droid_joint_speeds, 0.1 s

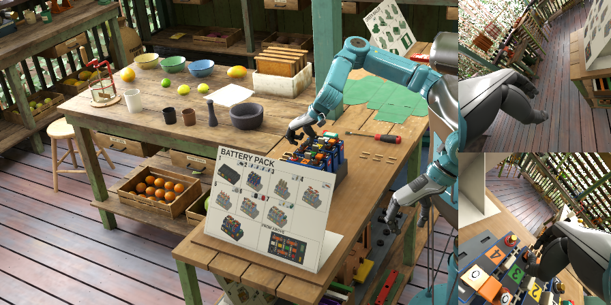R joints 124 41 -114 107 70 -84 100, 550 -241 1043, 0 0 -100, 82 -57 0, 7, tips 17 32 106, 18 63 108, 6 43 74. L joints 6 106 30 105 99 -77 24, 449 431 1195, 0 0 -100, -100 -1 0, 43, tips 15 -18 125, 21 -76 126, 5 -76 126. Torso joints 288. Base. Camera 882 1382 2036, -4 -86 -51, -98 12 -12

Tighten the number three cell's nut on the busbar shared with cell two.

[0.11, 0.23, -0.13, 0.12, -0.02, 0.54, -0.74, 0.93, 0.000, 0.000, 0.000, 0.000, 0.000, 0.000, 0.000, 0.000, 0.000, 0.01, 0.00, 0.00, -0.01, 0.00, -0.01, -0.01, 0.55, 0.000, 0.000, 0.000, 0.000, 0.000, 0.000, 0.000, 0.000, 0.000, -0.003, 0.000, 0.000, 0.00]
